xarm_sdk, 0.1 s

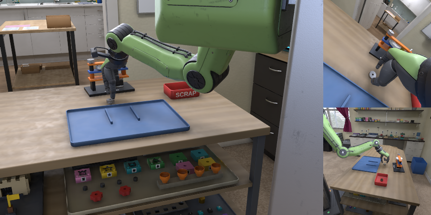R 584 -347 898, 0 0 -100, 83 -55 0, 20, tips 14 22 125, 16 71 125, 6 43 74, -10 40 66. Base. Camera -135 445 1245, 51 -78 -36, -84 -54 -1
arm.set_servo_cartesian([584.0, -346.9, 898.3, 179.9, -0.1, 56.3])
arm.set_gripper_position(179)
arm.move_thumb(14.4, 22.1, 124.7)
arm.move_index(15.6, 71.5, 125.4)
arm.move_middle(6.2, 43.2, 73.9)
arm.move_ring(-9.7, 40.1, 65.7)
base.move(0.0, 0.0, 0.0)

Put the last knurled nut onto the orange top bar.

arm.set_servo_cartesian([582.9, -346.0, 881.2, 180.3, 0.2, 57.1])
arm.set_gripper_position(136)
arm.move_thumb(15.4, 28.1, 124.7)
arm.move_index(15.5, 67.5, 125.5)
arm.move_middle(5.9, 43.4, 73.6)
arm.move_ring(-9.7, 40.1, 65.8)
base.move(-0.1, 0.0, 0.0)
